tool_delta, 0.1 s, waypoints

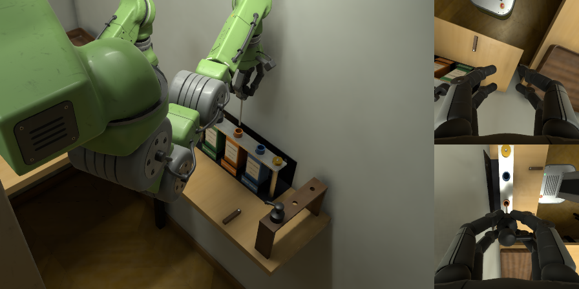R 106 782 990, 1 100 0, -71 0 -70, 8, tips 20 -11 145, 18 13 145, -18 13 146, -18 -13 146. L -172 861 1075, 0 100 0, -88 0 48, 36, tips 19 26 146, 18 -25 147, -18 -25 147, -18 25 146. Base. Camera 1089, 3 71 71, 100 -5 0

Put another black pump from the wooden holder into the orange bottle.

R499500513500499499492t499521488i501469482m501468481r501533481 L500499500500500500501t500501500i500499501m500501500r500499500 B500500500
